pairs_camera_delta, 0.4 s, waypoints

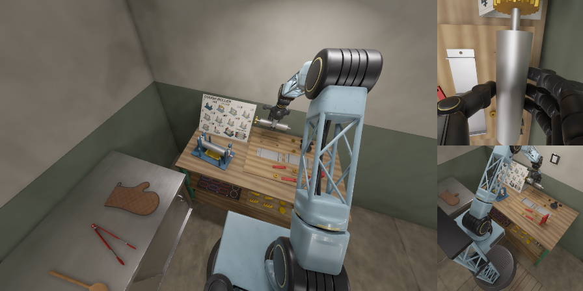R 383 -153 1035, 3 49 87, 35 -82 46, 40, tips 0 -32 175, 30 32 178, 0 31 178, -30 31 178. Base. Head 17 52. Camera 1774, 1 -62 -79

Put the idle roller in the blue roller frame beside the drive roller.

position x=-94 y=+68 z=-91 rotation rx=-2.3 ry=+0.5 rz=+2.1 grip=-15 thumb thumb_x=+0 thumb_y=+29 thumb_z=-11 index index_x=+0 index_y=-17 index_z=-5 middle middle_x=+0 middle_y=-17 middle_z=-5 ring ring_x=+0 ring_y=-17 ring_z=-5 | head pan=-0.1 tilt=+0.0
